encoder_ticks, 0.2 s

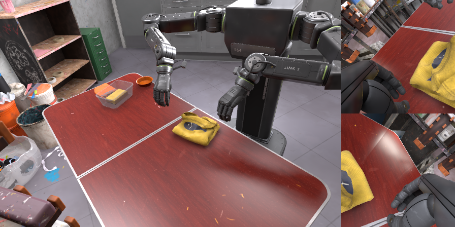R joints 92 66 -100 122 58 -48 43, 504 -202 115, 7 3 -100, 91 41 8, 11, tips 13 29 103, 17 52 105, 4 54 105, -11 53 102, -23 55 92. L joints 81 40 -89 126 44 -72 68, 467 41 113, 7 -3 -100, -91 41 -7, 11, tips 13 -29 104, 18 -52 105, 3 -54 105, -11 -54 102, -23 -55 92. Torso joints 567. Base. Camera 1064 292 619, -60 -52 -60, -59 80 -10
3092,2803,906,3434,2712,1497,2540,11,13,29,103,17,52,105,4,54,105,-11,53,102,-23,55,92,2971,2506,1032,3483,2546,1233,2819,11,13,-29,104,18,-52,105,3,-54,105,-11,-54,102,-23,-55,92,567,0,0,2048

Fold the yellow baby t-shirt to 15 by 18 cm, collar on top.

3074,2727,911,3405,2680,1468,2605,10,13,31,103,17,51,105,4,53,106,-11,53,103,-23,55,92,2964,2445,1032,3392,2552,1246,2806,10,13,-31,104,18,-51,105,3,-53,105,-11,-54,102,-23,-55,92,567,0,0,2048
